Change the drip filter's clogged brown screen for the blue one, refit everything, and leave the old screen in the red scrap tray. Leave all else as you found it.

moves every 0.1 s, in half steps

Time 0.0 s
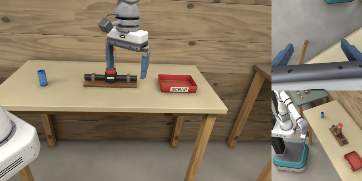C531 R496565385500600499414501550110e411473365

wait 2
R500500502 B500500499
R498500502 B501500498
B501500496
R498500500 B501500494
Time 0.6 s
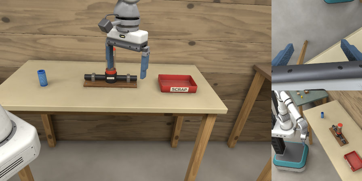C531 R496565386500600499414501550110e411473365

B501500491
R498498498500498500500 B502500489
R496500499 B502500488
R495500503500498500500 B502500487
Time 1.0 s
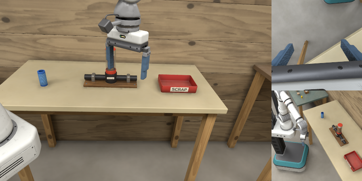C531 R496565384500600499414501551110e411473365

R495500505500498500500 B503500485
R495500507500498500500 B503500484
R492500509500496500500 B503500482
R490498509500496500500 B503499481
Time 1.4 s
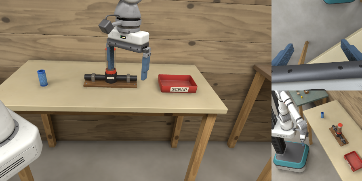C531 R497565384500600499414501552110e411472365

R490500509500496500500 B503499479
R492502511500496500500 B504499478
R490500510500496500500 B504499476
R490500512500496500500 B504499475
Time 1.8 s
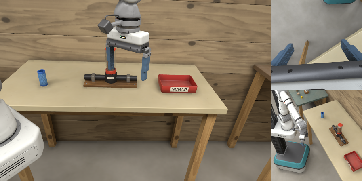C531 R497565383501600499415501552110e411472366

R489500514500494500500 B504499474
R487500514500494500500 B505499474
R487500516500494500500 B505498473
R487500518500494500500 B505498471
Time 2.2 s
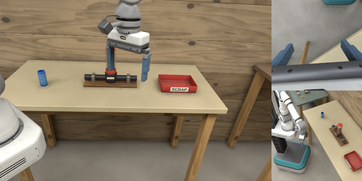C531 R497565382501600499415501553110e411472366

R486500520500492500500 B505498470
R484500520500492500500 B505498470
R484500520500492500500 B506498470
R484500522502492500500 B506498469
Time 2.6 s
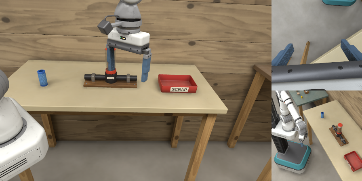C531 R497565381501600499415501553110e411471367

R484500524502492500500 B506497469
R484500524500492500500 B505497468
R482500523500492500500 B506497467
R484500524500492502500 B506497468
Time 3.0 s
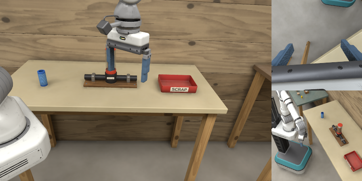C531 R497565380501600499416501554110e411471367

R483500526500490502500 B506497468
R481500527500490500500 B506497467
R481500527500490500500 B507496467
R483500528500490500500 B507496467
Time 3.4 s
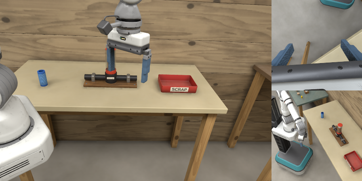C531 R497565380500600499416501555110e412471368

R481500529500490500500 B506496469
R479500529500490500500 B506496469
R481500529500490500500 B506496469
R483500528502490500500 B506495467
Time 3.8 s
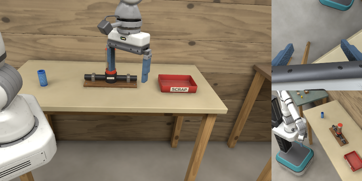C531 R497565380500600499416501555110e411470369

R481500527502490500500 B505495468
R481500527500490500500 B505495468
R481500529500490500500 B505495467
R481500529500490500500 B505495468
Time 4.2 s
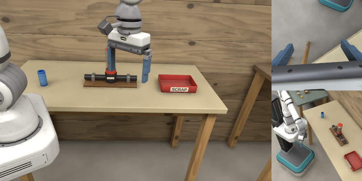C531 R498565380501600499416501555110e412470369

R481500527500490500500 B505495469
R481500527500490500500 B505494468
R483500528500490500500 B505494469
R481500529500490500500 B505494470
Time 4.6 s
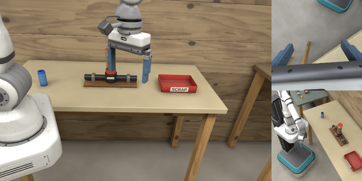C531 R498565380501600499417501555110e412470370

R481500529502490500500 B504494470
R483500530502490500500 B503494471
R483500528500490500500 B503493470
R482500525500492500500 B504493470
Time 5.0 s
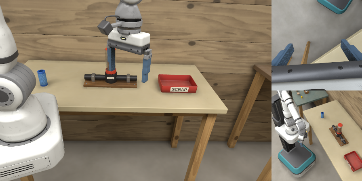C531 R497564380501600499416501555110e412470370

R484502524500492502500 B504493471
R483500526500492500500 B503493472
R483498528500490500500 B503493472
R483498526502490500500 B503492472
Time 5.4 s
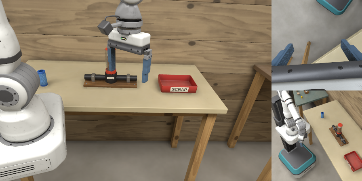C531 R498565380501600499417501555110e412470369

R486502524502492500500 B503492474
R484502524500492500500 B502492475
R484500524500492500500 B502492475
R486498522500492500500 B502492475
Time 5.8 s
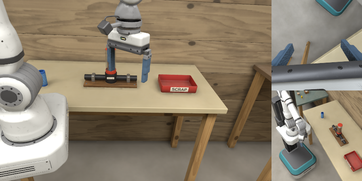C531 R497565381501600499416501555110e412470369

R488500520500492500500 B502492475
R486500520500492500500 B503492476
R489500518500494500500 B502492477
R489500518500494500500 B502492479
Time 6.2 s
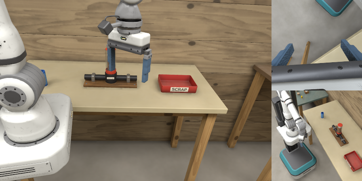C531 R498565381501600499416501554110e411471368

R486500520500494500500 B502492479
R489500518502494500500 B502491480
R491500515502494502500 B502492482
R489500516500494500500 B501492482
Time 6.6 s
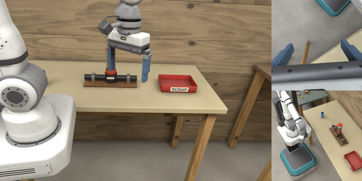C531 R497565381500600500416500554110e412471368

R493500515500494500500 B501491484
R491500515500496500500 B501491484
R494500513500496500500 B501491486
R494500511500496500500 B501491487
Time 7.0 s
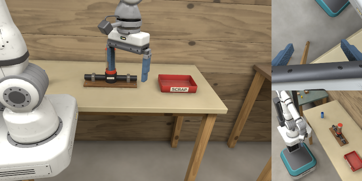C531 R497565381500600499416501554110e411471367

R494500511500496500500 B501491489
R496500510 B500491490
R494500509500498500500 B500491492
R493500507500496500500 B500491492
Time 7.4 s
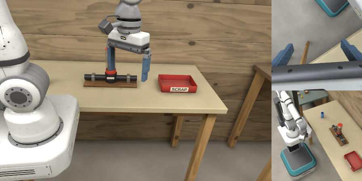C531 R497565382500600499416501554110e411471366

R497500504
R501500504 B500491495
hold
R499500504
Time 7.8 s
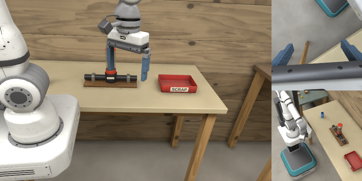C531 R497565382500600499415501553110e412471366

R499500504500498500500
hold
hold
R493502527500514500468 B500500500
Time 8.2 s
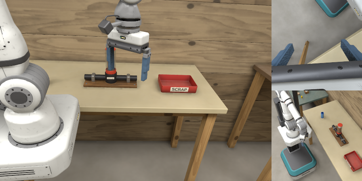C531 R497565383500600499415501552110e412471366

R484504560500532500500
R477506589500546500500
R474506607500556500500
R472504617502560500500
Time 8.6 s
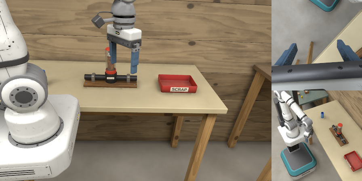C531 R492566400501600498435502576088e414471364

R472504619502562500500
R470506619502566500500
R469504621502568500500
R469504621502570500500
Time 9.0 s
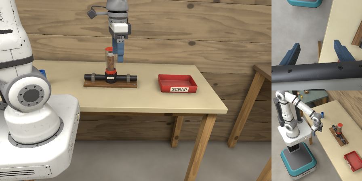C531 R487567422501600499470501596078e423470367

R470504619502574500500
R472504619502576500500
R471506621502578500500
R471508621502580500500
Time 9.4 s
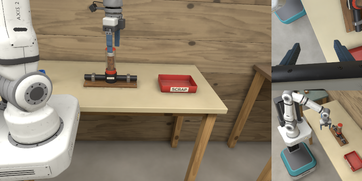C531 R480568447501600499524501597078e432471380

R469508621502584500500
R470508619502586500500
R472512619502586500500
R472516615502588500500
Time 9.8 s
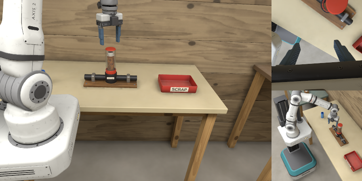C531 R473570475501600499580500560078e437475397

R474520607502590500500
R480522584502580500500
R488522559502562500500
R495514530502536500500
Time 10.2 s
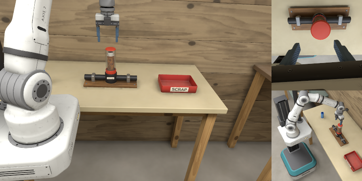C531 R468574492500600499599500512078e439481411

hold
hold
hold
R512526512500502500500
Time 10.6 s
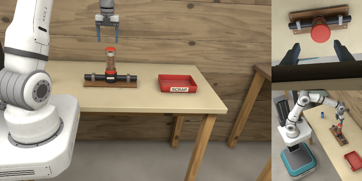C531 R468575494500600500600500502078e440481412

R521552522
R519570517
R507572507
R500568500
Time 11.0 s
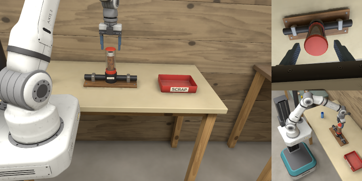C531 R471588497500600500600500501078e443486419

R498558500500502500460
R500534500500502500460
R500510500500500500460
R500500500500498500460
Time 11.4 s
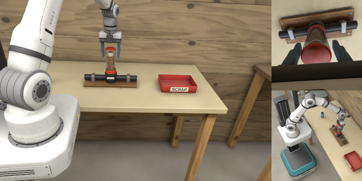C531 R471596497500600500600500500067e444488423

R500500500500500500460
R500500498500500500460
R502500498500500500490
R502500498500500500490
R502500498500492500490
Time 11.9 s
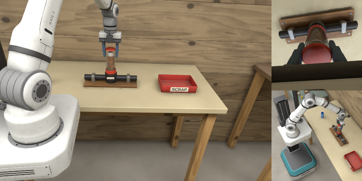C531 R470596497500600500600500500056e444488423

R502500498500452500500
R502500498500408500500
R502500498502386500500
R502500500502380500500
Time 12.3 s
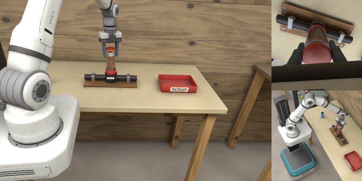C531 R470596497500600500591500542056e444488423

R502500500502380500500
R504500501502382500500
R504500501502382502500
R504500501502382502500
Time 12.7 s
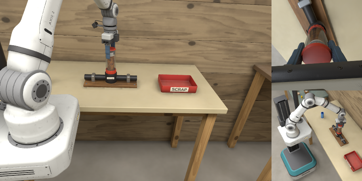C531 R470596497500600500517500599056e444488423

R504500501502382502500
R504500501502382502500
R504500503502380502500
R504500503502380502500
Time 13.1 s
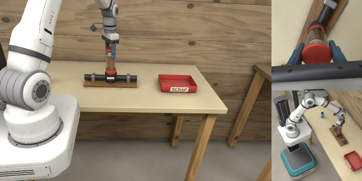C531 R470596497501600500436501577056e444488422

R504500503502382502500
R504500503502382502500
R502500502502382502500
R501500504502382502500
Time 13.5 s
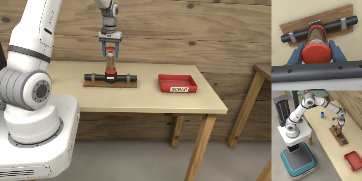C531 R471596497501600500400501502056e444488422

R501500504502382502500
R501500504502382502500
R501500504500382502500
R500500502500382502500
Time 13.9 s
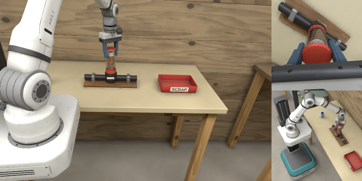C531 R471596497501600500433501426056e444488422

R500500502500382502500
R500500502500382502500
R500500502500382502500
R500500502500390502500
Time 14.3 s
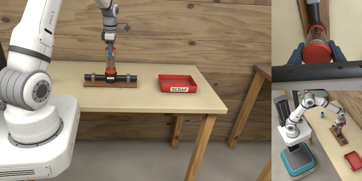C531 R471596497501600500513500401056e444488422

R500500500500430502500
R500500500500474502500
hold
hold
R500500500500500502511
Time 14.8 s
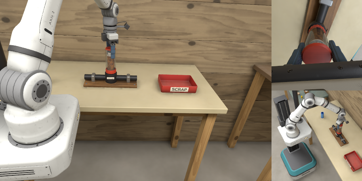C531 R471596497501600500542500409056e444488422

hold
hold
hold
R500500500500508500500
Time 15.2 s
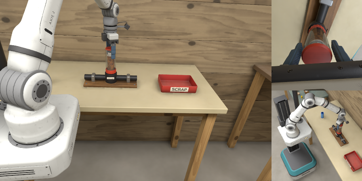C531 R471596497500600500542500409067e444488422

R500500500500548500500
R498500500498590500500
R498500500498612502500
R500500500500616500500
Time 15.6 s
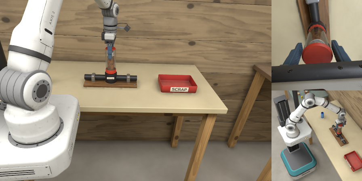C531 R471596497500600500489500401067e444488422

R502500498500616500500
R500498500498616500500
R500498500498616500500
R498500500500616500500
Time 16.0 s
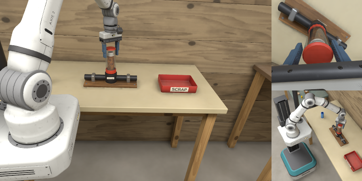C531 R471595497500600500418500443067e444488422

R498500500500618500500
R500500500500618500500
R502500500498616500500
R500500500498616500500
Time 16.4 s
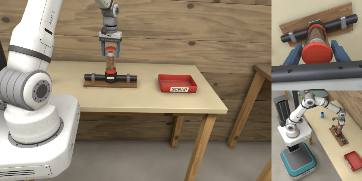C531 R471596497500600500403500525067e444488422

R500500500500616500500
R500500500500618500500
R500498498500618500500
R500500500500616500500
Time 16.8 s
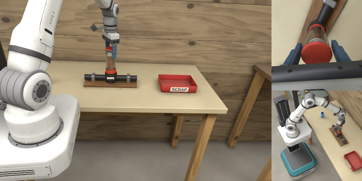C531 R471596497500600500446500584067e444488422

R500500500500616500500
R500500500500616500500
R500500500500616500500
R498500500500618500500
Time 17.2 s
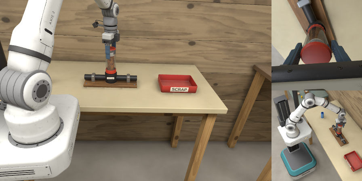C531 R471596497500600500538500592067e444488422

R500500500500618500500
R500498500500608500460
R500498500500568500460
R500500500500526500460
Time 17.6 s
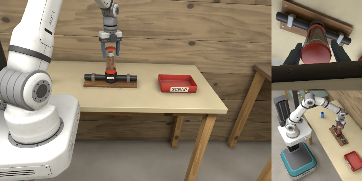C531 R471596497500600500588500547066e444488422

R500500500500504500460
R502500500500500500460
R502500500500500500490
R502500500500492500490
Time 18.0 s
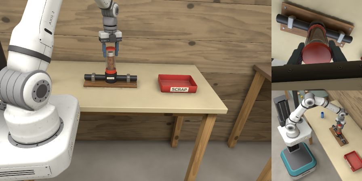C531 R470596497500600500591500542056e444488422

R502500500500452500490
R502500500500408500500
R502500500500386500500
R502500500500382500500
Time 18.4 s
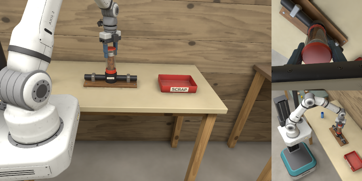C531 R470595497500600500556500583056e444488422

R502500500502382500500
R502500502502380500500
R502500502502380500500
R502500502502380502500
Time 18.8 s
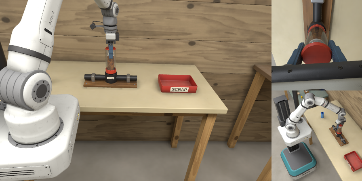C531 R470595497500600500484500599056e444488422

R502500502502382502500
R502500502502382502500
R502500502502382502500
R502500502502380502500
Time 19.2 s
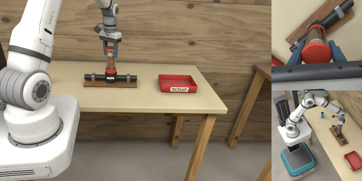C531 R471595497501600500410501544056e444488422

R502500502502380502500
R502500502502382502500
R502500502502382502500
R502500502502380502500
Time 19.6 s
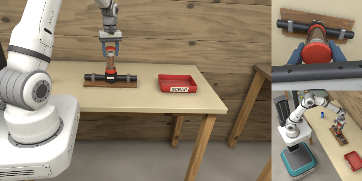C531 R471595497501600500408501461056e444488422

R502500502500380502500
R502500500500382502500
R502500500500382502500
R502500500500380502500
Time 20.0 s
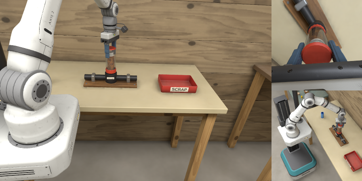C531 R471595497501600500460500409056e444488422

R502500500500380502500
R502500500500390502500
R502500500500430502500
R502500500500472502500
